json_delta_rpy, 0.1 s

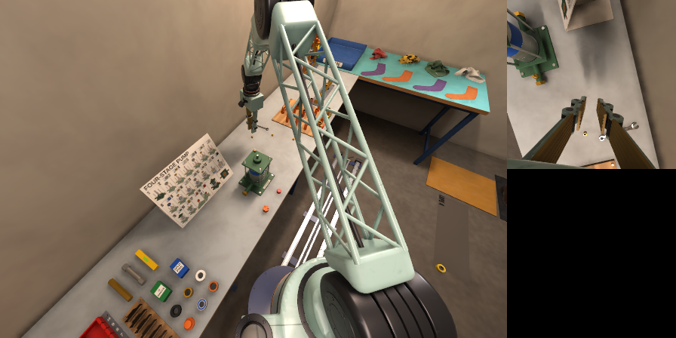R 941 183 959, -3 -1 -100, 85 52 -3, 29. Base. Head -2 55. Camera 52 207 1762, 58 -2 -82, -4 -100 0

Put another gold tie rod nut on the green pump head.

{"arm": {"position": {"x": 16.1, "y": 0.6, "z": -16.0}, "rotation": {"roll": 0.1, "pitch": -0.2, "yaw": 2.0}}}
